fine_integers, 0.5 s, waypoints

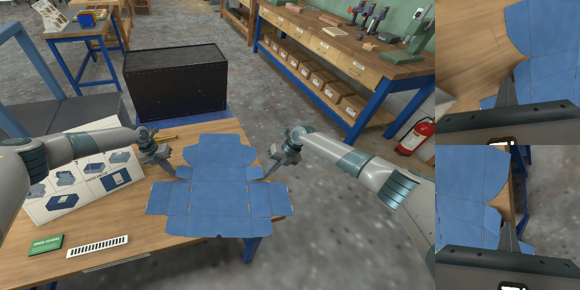R 679 -223 18, 0 37 -93, -1 -93 -37, 0. L 682 205 19, 0 -36 -93, -1 -93 36, 0. Base. Head 0 46. Camera 139 0 768, 69 0 -72, 0 -100 0
67925,-22264,1813,-27672,84,45,0,68160,20525,1909,27686,-116,-28,0,0,0,0,12,8000

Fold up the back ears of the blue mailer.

67925,-16935,6580,-27247,77,40,5,68097,15296,6635,27255,-1,-16,5,-1,-7,-2,9,8000
